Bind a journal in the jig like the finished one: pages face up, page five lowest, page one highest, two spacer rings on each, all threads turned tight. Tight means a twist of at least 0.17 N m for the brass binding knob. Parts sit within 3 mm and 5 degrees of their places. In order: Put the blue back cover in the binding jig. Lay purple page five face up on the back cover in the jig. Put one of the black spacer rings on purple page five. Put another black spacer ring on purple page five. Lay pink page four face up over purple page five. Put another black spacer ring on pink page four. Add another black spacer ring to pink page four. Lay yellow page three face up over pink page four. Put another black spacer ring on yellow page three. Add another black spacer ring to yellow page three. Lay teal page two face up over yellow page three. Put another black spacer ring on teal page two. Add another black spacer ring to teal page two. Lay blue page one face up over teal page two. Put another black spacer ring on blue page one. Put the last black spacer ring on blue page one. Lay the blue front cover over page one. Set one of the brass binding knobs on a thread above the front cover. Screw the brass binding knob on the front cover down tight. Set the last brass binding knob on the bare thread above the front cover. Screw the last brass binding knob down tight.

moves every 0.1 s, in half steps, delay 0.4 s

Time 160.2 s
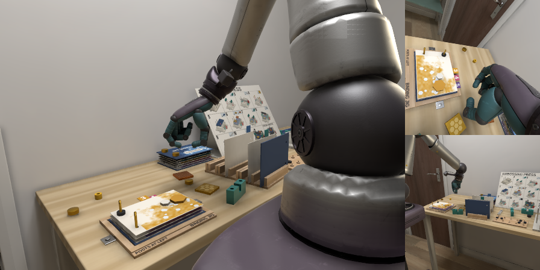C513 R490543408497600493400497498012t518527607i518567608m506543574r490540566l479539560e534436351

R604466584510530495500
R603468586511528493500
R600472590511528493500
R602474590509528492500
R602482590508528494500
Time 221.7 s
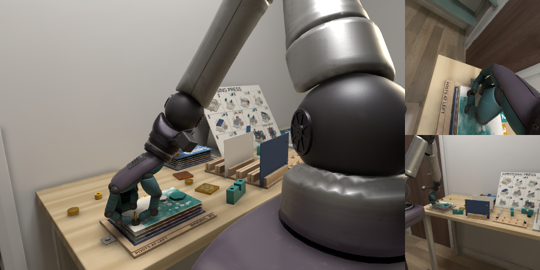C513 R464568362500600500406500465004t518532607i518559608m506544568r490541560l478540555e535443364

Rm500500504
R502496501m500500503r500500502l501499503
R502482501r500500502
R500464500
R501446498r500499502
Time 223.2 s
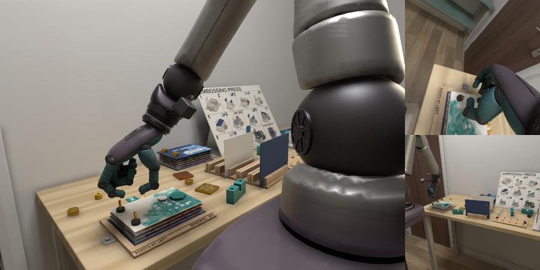C513 R464554362500600500407500465012t518528607i517567608m506543574r491540566l479539560e536434347

Rt500493509i499509511m499501512
Rt501480517i501523517m498514535
Rt501469515i504531513m499537546
Rt499471507i506526504m501557535
Rt497482500i505513499m502545515
Rt497491498i503505498m501527501
hold
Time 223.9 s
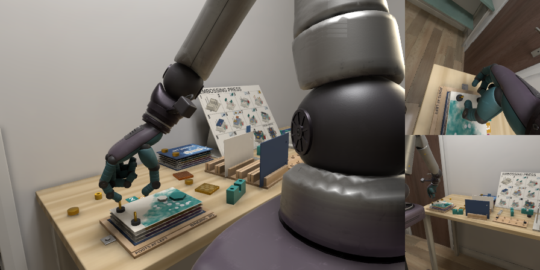C513 R464554362500600500406500465028t518519617i517579621m505545591r491540566l479539560e536434347

Rm500504499
R503494505501496498500t499512501i501490500m500488500
R506486514501490496500t500512501
R514480529500480492500t500514501i500492499m500488500
R522482543500470485500t500512500i500492499m500488500
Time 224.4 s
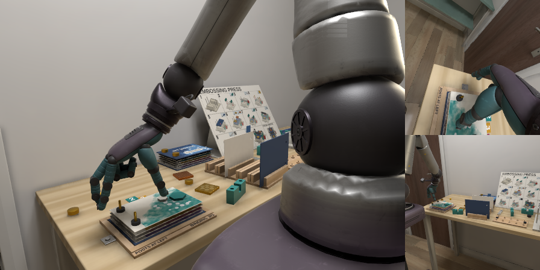C513 R464554362500600500406500465096t516488623i523602625m506605625r491540566l479539560e536434347

R527488554502462482500t500512500i500489500m500488500
R531494562503458478500t500512500i500488500m500488500
R532496564503458476500t500511500i500488500m500488500
R532496564503458476500t500510500i500488500m500488500
R532498564505458476500t500509500i500488500m500488500
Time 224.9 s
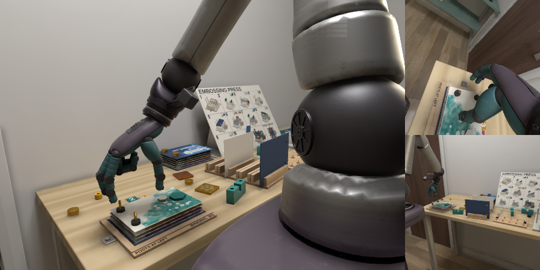C513 R466552366504600500410504456070t515505625i524590625m506590625r491540566l479539560e535434347

R532498564506456475500t500510500i500488500m500488500
R533500563506456475500t500510500i500494500m500495500
R531502562504458474500t500506500i500495500m500495500
R534506561504460472500t500503499i499497499m500497499r499501499l500500499
R534512561504460472500t500503500i500498500m500497500r499500500l499500500
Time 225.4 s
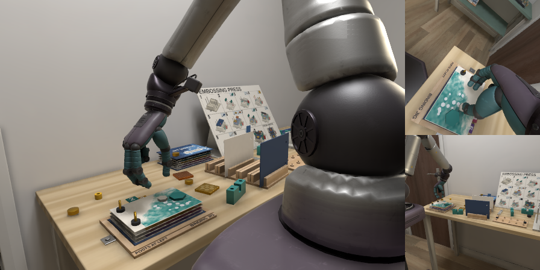C513 R473551380519598506430518431033t515521625i524570626m506570626r491540566l479539560e531438356

R537514557505460470500t500504499i500498499m500499499r500500499l500500499
R539512556503460470500t500502500i501500500m501500500r500500501l500500501
R540508552503460470500
R541504550501462469500i500501501m500500501
R538500545501462469500
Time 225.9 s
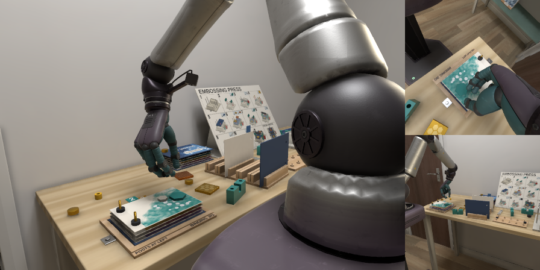C513 R480552394534592517459531414015t515531624i523561625m506561625r490540566l479539559e524444364

R537496543499462468500
R534492538497462468500
R532490537497464468500r500500499
R530488532496464465500
R528486532496464465500
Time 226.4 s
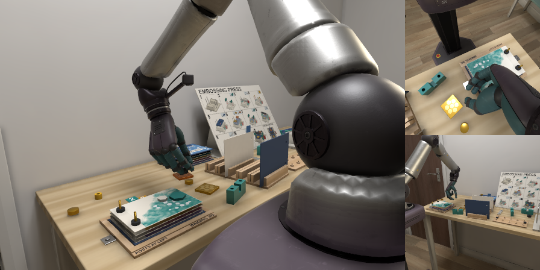C513 R489553406547583530492538408013t515533624i524561626m506561626r490540567l478539560e517450370

R527486527494464465500
R529484528494466467500
R529484528494466467500
R529484528494466467500
R527484527492464466500
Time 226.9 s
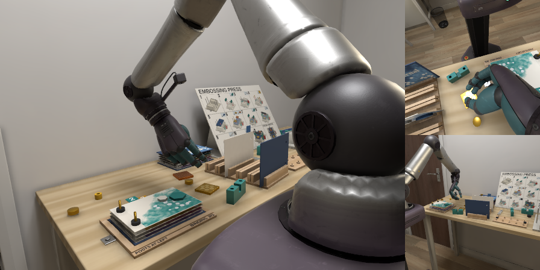C513 R496551414555572542526533409013t515533624i524561626m506560626r490540566l478539560e511454372

R528484525492464466500
R528484525492466466500
R530484526492466466500
R531492528492472472500
R532502531494480479500
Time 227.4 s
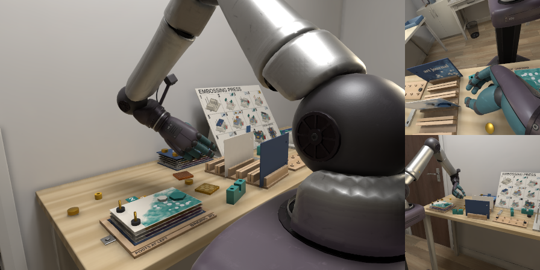C513 R502547421559559555557517420013t515533624i524561626m506560626r490540566l478539560e505458373

R527508527497488489500
hold
hold
hold
R503500499
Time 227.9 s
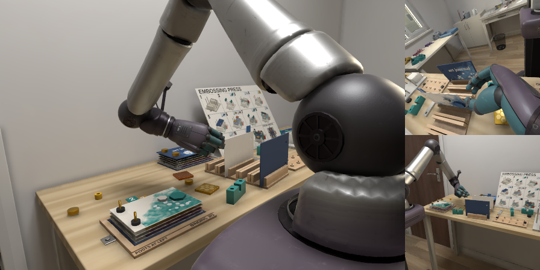C513 R508545427558551563574500432013t515533624i524561626m506560626r490540566l478539560e503459373

hold
R504500501
R508506509
R513512519
R519518527
R522520530500502500500
R523520526
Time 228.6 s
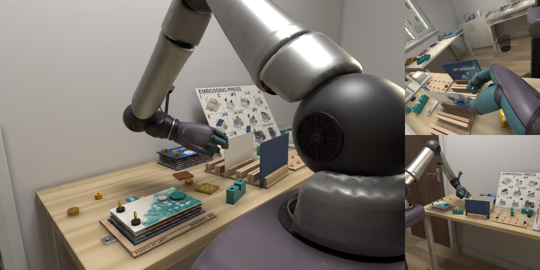C513 R509546429558550565575498434013t515533624i524561626m506560626r490540566l478539560e503460374

R522518524
R516512515
hold
hold
hold
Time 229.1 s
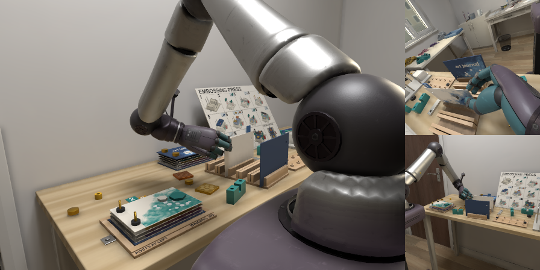C513 R513550434558550564575498434013t515533624i524561626m506560626r490540566l478539560e503463377

Rt500505500i500494499m500494499
hold
Ri500494500m500494500
Rt500504500i500496500m500495500
Rt500504500i500495500m500501500
Rt500504500i500499500m500501499
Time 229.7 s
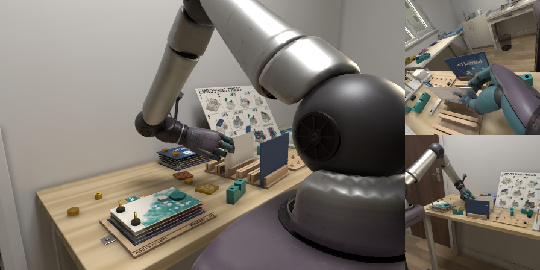C513 R515551436558550564575498434010t515534624i524559626m506559626r490540566l478539560e503464378

R500496500t500503499i499498499m500496499l500500499
R500476500t501511495i498493497m499492497r500500498l501500498
R500452500t502518492i497489495m499488495r500500497l501500497
R501434498504502501500t502521491i497488495m499489494r500500497
R500430494510504501500i497490496r500500497l501500497
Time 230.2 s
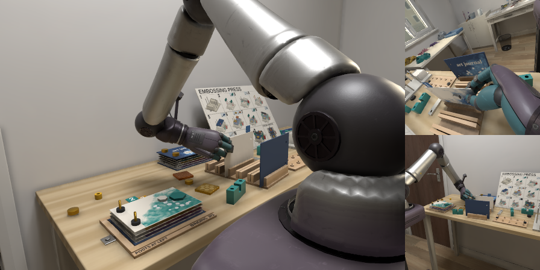C513 R515551436558550564575498434000t515540625i525554626m506555625r490540566l478539560e503464378

R500446487520510502500r500500497
R498466480533516502500r500500497l501501498
R496482478539520502500r500500497l500500498
R496490478543522503500
R497492476542524505500i498489495r500501498l500500498
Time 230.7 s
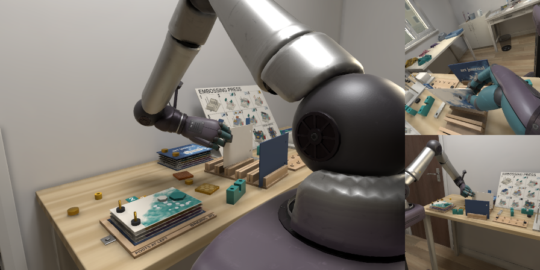C513 R514542436559549565574500433000t515541624i524552625m506552625r490540562l479539557e505459374

R497492476542524505500
R497494476542526505500
R498494479540526506500i497491496r500501499l500501499
R498494479540526506500
R498494479540526506500
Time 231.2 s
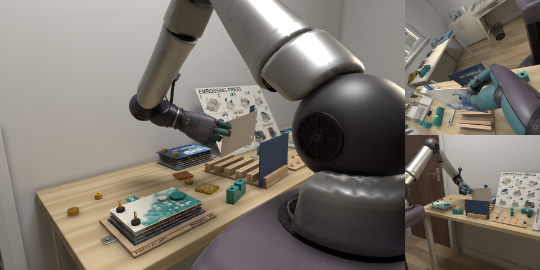C513 R514537432567532567564520426000t515541624i524552625m506552625r490540558l479539553e503457371

R498494479540528506500i497490496r499501499l500501499
R498494479539528508500
R496494478539528508500
R496492478539528508500
R498492479539530508500
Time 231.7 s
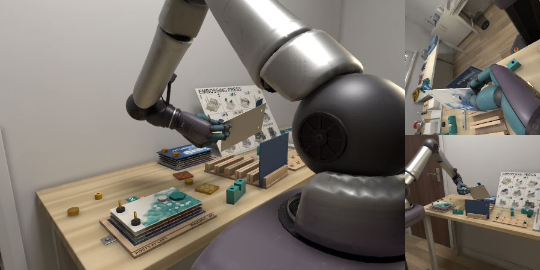C513 R513535427579514559547547426000t515541624i524552625m506552625r490541557l478541552e500458370

R498492479537530509500
R498492479537532509500
R499490477536532507500
R499490477536532507500
R499490477536532507500
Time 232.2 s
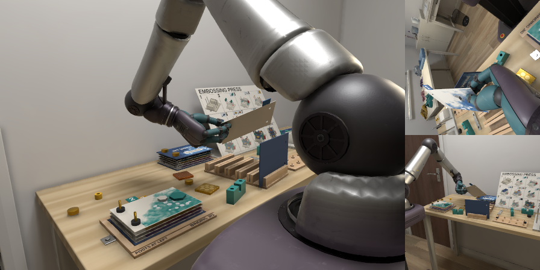C513 R513533422589505546531568433000t515541624i524552625m506552625r490542556l478541551e500457368

R498492479536534507500
R498492479534536506500
R498492479532536506500
R496492478532536504500
R496494478530538503500
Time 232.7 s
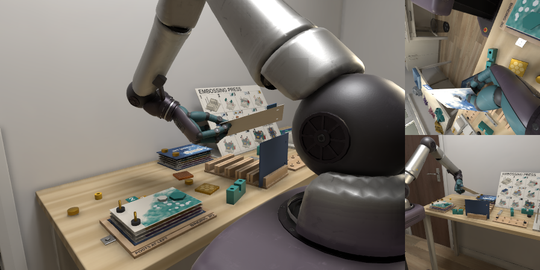C513 R513531417597501525513585448000t515541624i524552625m506552625r490542556l478541551e500455366

R496498480529540503500
R495500482526540504500
R493504483526540504500
R491506482524542503500
R488510484524544503500
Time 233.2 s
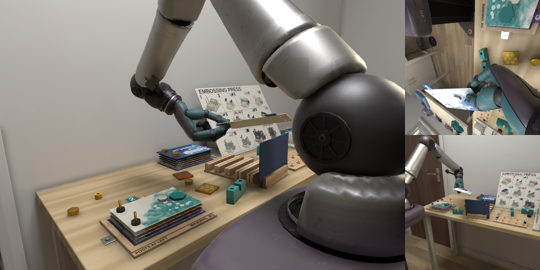C513 R512530412600501499499595469000t515541624i524552625m506552625r490542556l478541551e501453365

R488514486522544503500
R487516488520544502500
R485518489518546503500
R482520490516546503500
R481520492513548504500
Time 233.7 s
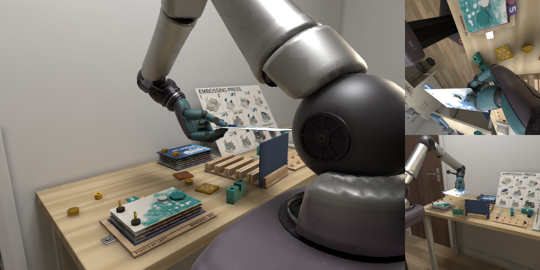C513 R510531407595506470490599489000t515541624i524552625m506552625r490542556l478541551e502453365

R480520492511548504500
R479520493511548505500
R477520493509548505500
R476520495507548504500
R476520495503548503500
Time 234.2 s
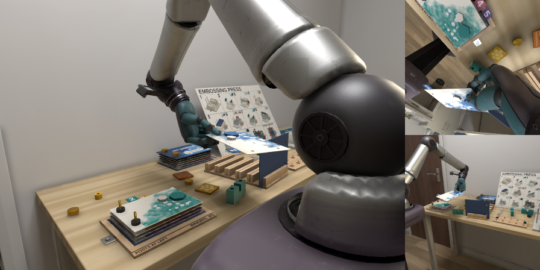C513 R505536403580514442487599506000t515541624i524552625m506552625r490542556l478541551e502454367

R476520497501548503500
R476518497501548504500
R474518496499550502500
R475516494497550501500
R475516494496550499500
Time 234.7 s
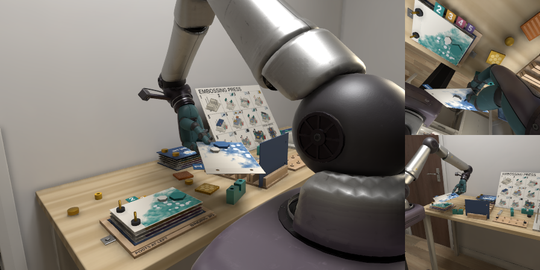C513 R499540401555520419488598516000t515541624i524552625m506552625r490542556l478541551e504456371

R474516496496548499500
R474516496494548498500
R474516496495548496500
R475518494494548494500
R475518494492548493500
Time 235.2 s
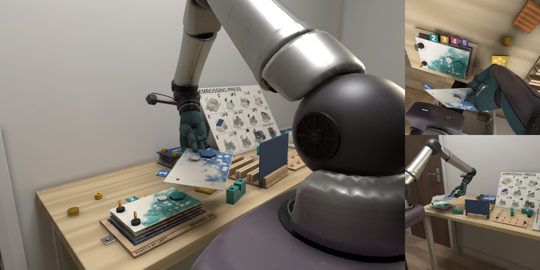C513 R492544400522520405494598519000t515541624i524552625m506552625r490542556l478541551e506458374

R475518494490546493500
R476520495490542493500
R484528497494530494500
R490532497495518494500
R497526497
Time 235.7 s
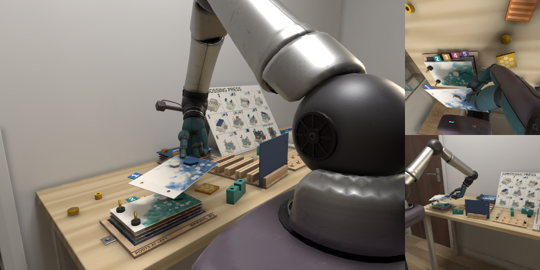C513 R485548399489515402503599515000t515541624i524552625m506552625r490542556l478541551e508460376

hold
R501504498
hold
hold
hold
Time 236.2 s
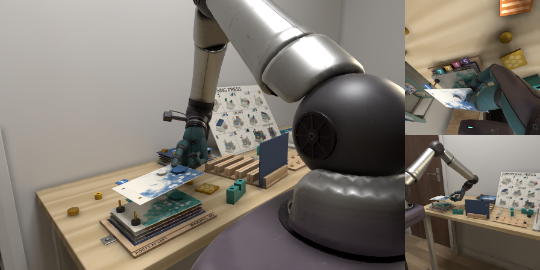C513 R481554399469511405510599509000t515541624i524552625m506552625r490542556l478541551e508462378

R497512495503504503500
R495524490507508504500
R495528490508506502500
R496524492507504498500
R497516495508502494500
R499510497509500490500t503520492m499489494r500501499
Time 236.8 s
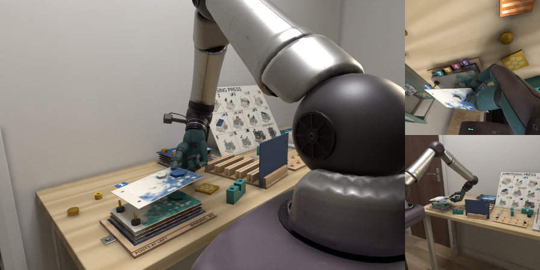C513 R480555399468512406509599509000t515541624i524552625m506552625r490542556l478541551e508462379

R501504498509500492500
hold
R501500498
hold
hold
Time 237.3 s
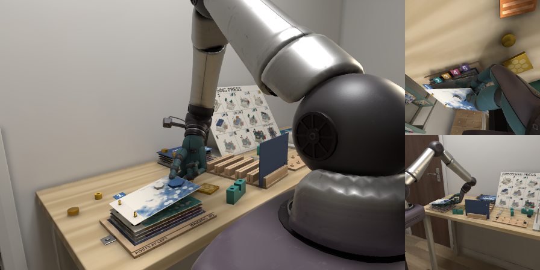C513 R479560398466518408512598515000t515541624i524552625m507552625r490543556l478541551e507462377

hold
hold
R501500496
hold
hold
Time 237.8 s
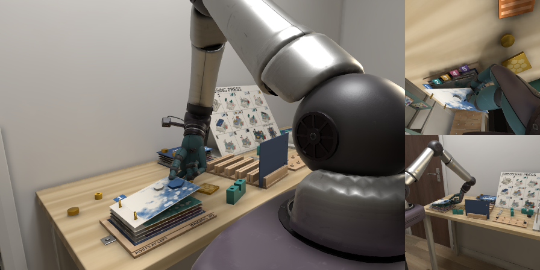C513 R479560398467520408514598516000t516541624i524552625m508552625r490543556l478541551e506461376

R501498498
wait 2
Rt501510496i499495498m498494497
Rt499500500i500499500m500499500
Rt500498500i500502500m501502500
Rt500496500i500504500m501504500
Rt500490499i501512500m501512499r500499502l500499501
Rt500490500i500511500m499512500r500497503l501497503
Rt500494500i499507500m499508500r500498506l501498505
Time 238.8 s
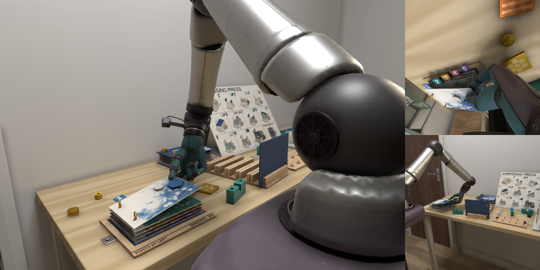C513 R479560397467520408514598516000t515539624i524553626m507553625r490543556l478541551e506461376

Rm499505501r500499504
R501500498504500499500m498504501
R501498498512498495500r500500502l500500502
R501496496521496492500r500500502
R501496496531494487500m500504502r500500502
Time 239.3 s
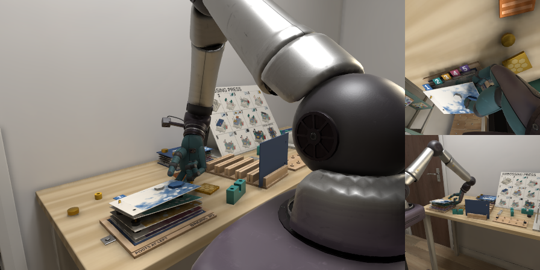C513 R479560397467520408514598516020t515529624i524565625m507563624r490540561l479539555e506461376

R501494496540494485500r500500502l501500502
R501494496545494485500r500500502
R500494494545494483500r500500502
R500494494545494483500l500500501
R500494494545492483500m500498499
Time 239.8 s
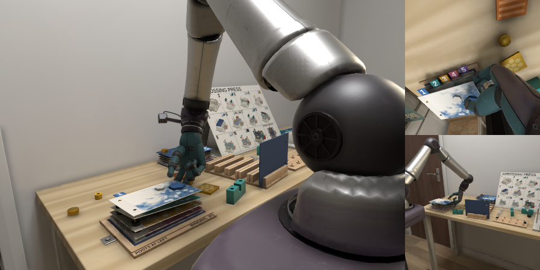C513 R479560397470534411518594529021t515529624i524565625m506566626r490540564l478539558e505457372

R499494496543492484500
R504496499535494488500m501498499
R510498507524496491500
R520492517514498494500
R526480523
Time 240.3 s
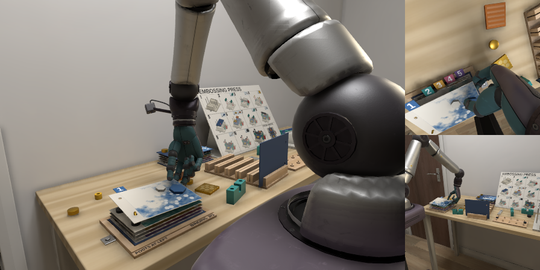C513 R479561397480564426527577559021t515529624i524565625m506567626r490540566l479539560e502447357

R529454522
R534422519
R531406514
R526410510
R519436506
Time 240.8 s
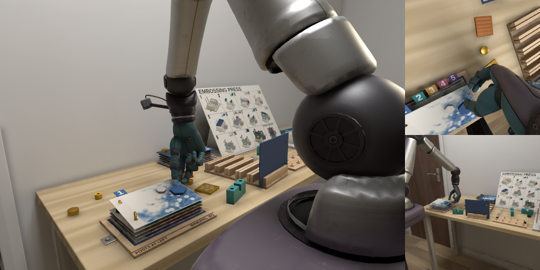C513 R482559400486575435529566570021t515529624i524565625m507565625r490540566l479539560e502443349

R511464504
hold
hold
hold
hold
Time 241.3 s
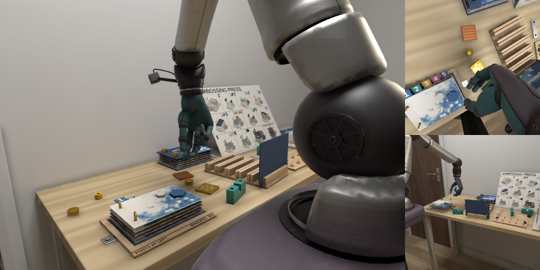C513 R488543403486575436529565570021t515529624i524565625m507565625r490540566l479539560e509438344

Rt499498501i500502501m500499500
Rt499490502i499512502m499493496
Rt499476502i497526502m498479476
Rt500467499i496533498m499479459
Rt501470497i493527496m500489463
Rm501500477
Rm501501490
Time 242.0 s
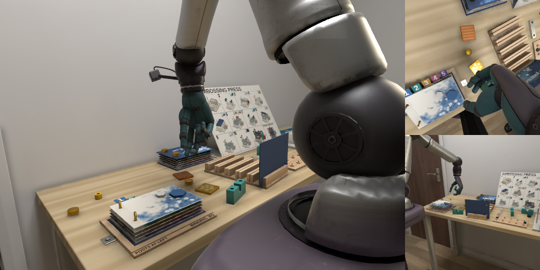C513 R488542403486575435529566570029t515523626i523573627m506560622r490540566l479539560e510438343

Rm501500495
hold
Rm500500499
R505494504501498503500t499510501i499484501
R513488512503492505500t499511501i499482498
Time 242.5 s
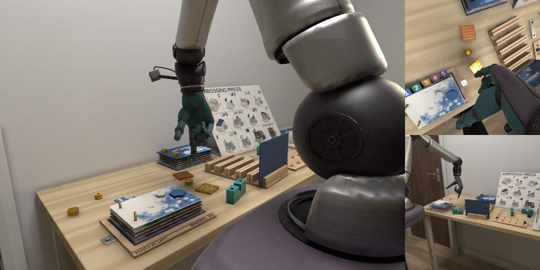C513 R488542403486575435529566570071t515488623i516606624m506544576r490540566l479539560e510438343

R526482525504482508500t500512500i500485494
R539482537507470511500t500510495i501487483
R550486547510462516500t500511489i501489486
R557490553511458518500t501512484i501490491
R560494556511458518500t501511487i501490498
R560494556511458518500t502512493i501495500
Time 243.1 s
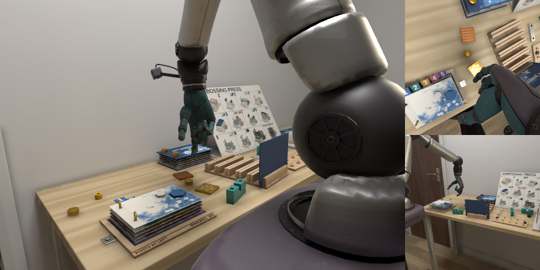C513 R490541405487575436525565571050t515500624i515587622m506543574r490540566l479539560e511437344

R560496556511456518500t501510497i501495500
R561496554513456519500t500504499
R561496554513456519500i500497500
R561498554513458519500t500499500
R559498552513456519500t501503500
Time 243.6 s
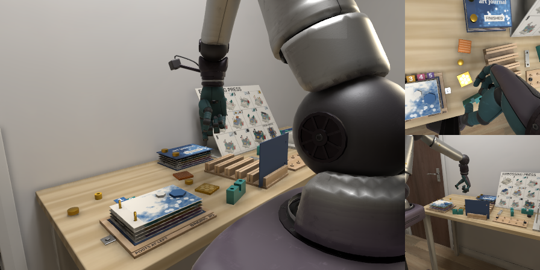C513 R501539416496579439495561579022t516519607i517569608m506543574r490540566l479539560e517438349

R559498552513456519500t501504500
R560502550514456517500t500502499i500497499
R559504552514456517500t500502500i500499500
R561510552516456517500t500502499i500497499m500500499l500500499
R561514559516456515500t500501500i500501500m500501500l501500500
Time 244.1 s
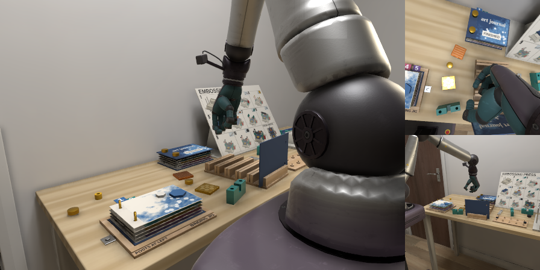C513 R514538428504584446462552577016t517524606i517566608m506543574r490540566l479539560e525440358

R561518561516458515500
R561522561516458515500m500500501
R563524555516458515500t500500501
R565528547518458516500
R567532540518458516500
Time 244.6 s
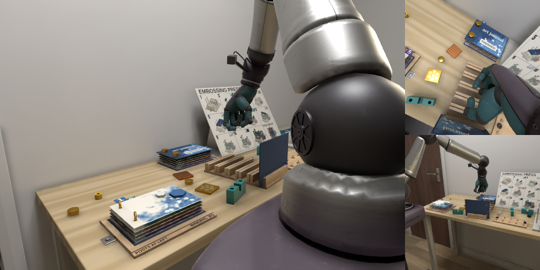C513 R526540440509590457434538564011t517528605i518564607m506543574r490540566l479539559e534445368

R568536531520458517500
R570538524521458515500
R572540518521458515500
R572542512519456514500
R574546510519456514500
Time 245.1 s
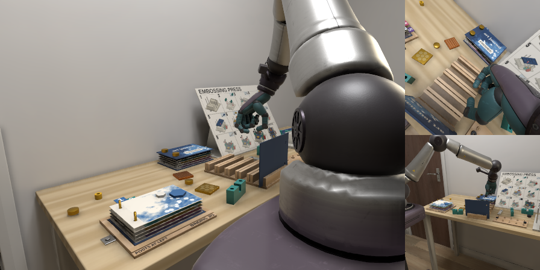C513 R539546452510595471413523544012t517528607i518566607m506544575r490540566l479539560e546455379

R573548508521458513500
R574550506521460513500
R564550503517464512500
R548550500512472508500
R528542498509482505500
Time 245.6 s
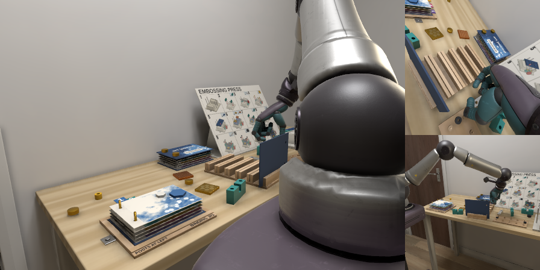C513 R554555457506599487402508516012t517528607i518566607m506544575r490540566l479539560e559467385

R513524498
hold
hold
R501500498
hold
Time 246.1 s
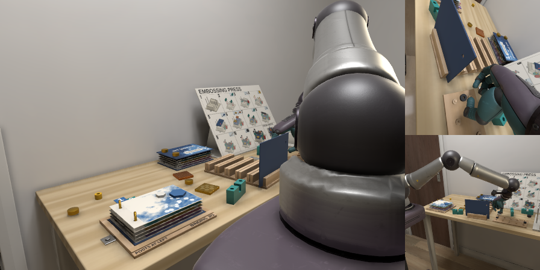C513 R566566459500600499400500493012t517528607i518566607m506544575r490540566l479539560e569478389

hold
R499510497
R498522499
R498530499e494520513
R498532499e495520511
R499528497
R499524497
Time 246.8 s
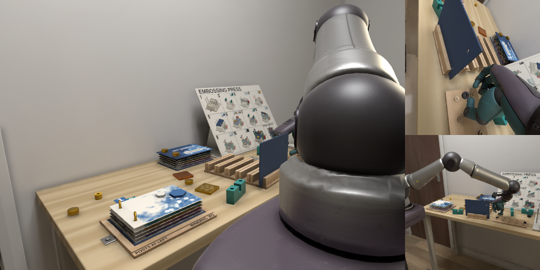C513 R567567459500600500400500492012t517528607i518566607m506544575r490540566l479539560e569479389

R501516498
hold
R501500498
hold
hold
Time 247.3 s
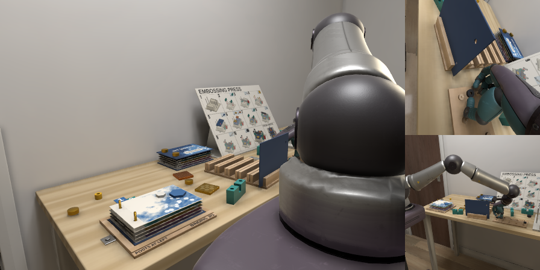C513 R567574459500600500400500492012t517528607i518566607m506544575r490540566l479539560e569483391

hold
hold
hold
R499496497
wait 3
Rt500504500i500496501
Rt500505500
Ri500495500
